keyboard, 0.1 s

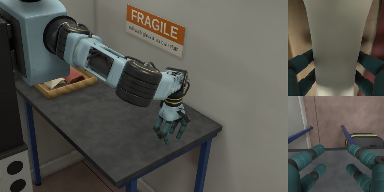R 125 744 1021, 0 100 0, -78 0 -62, 35, tips 18 -25 131, 19 25 131, -19 25 131, -19 -25 131. L -446 861 1658, 0 100 0, 77 0 64, 45, tips 18 29 131, 19 -33 131, -19 -32 131, -19 29 131. Base. Camera 896, 2 50 87, 100 -5 0

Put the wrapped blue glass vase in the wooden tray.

L> r6 w1 z2 thumb 0 16 3 index 0 -19 4 middle 0 -19 4 ring 0 20 4
